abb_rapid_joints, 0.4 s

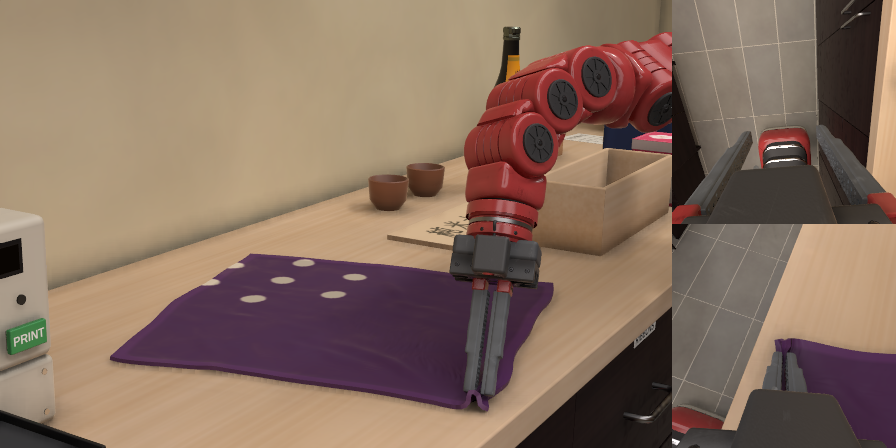R joints -4 14 20 11 46 -24 -40, 706 -342 17, 46 12 -88, 25 -97 0, 5. L joints 10 34 -22 -2 7 -30 33, 659 -49 193, 0 0 -100, 0 -100 0, 80. Torso joints 795. Camera 1584 57 407, -82 -52 -24, -54 84 1
T_ROB_R: MoveAbsJ [-4.1,14.2,19.8,11.1,45.6,-23.9,-39.7], vmax, fine, tool0;
T_ROB_R: g_MoveTo 4.6;
T_ROB_L: MoveAbsJ [9.8,33.6,-21.6,-2.2,7.2,-29.7,32.9], vmax, fine, tool0;
T_ROB_L: g_MoveTo 80.0;
Set_torso [794.5];

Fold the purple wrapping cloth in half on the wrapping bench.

T_ROB_R: MoveAbsJ [0.1,11.6,23.0,17.1,52.2,-28.0,-28.3], vmax, fine, tool0;
T_ROB_R: g_MoveTo 0.0;
T_ROB_L: MoveAbsJ [10.1,33.7,-21.9,-2.3,7.5,-29.7,33.1], vmax, fine, tool0;
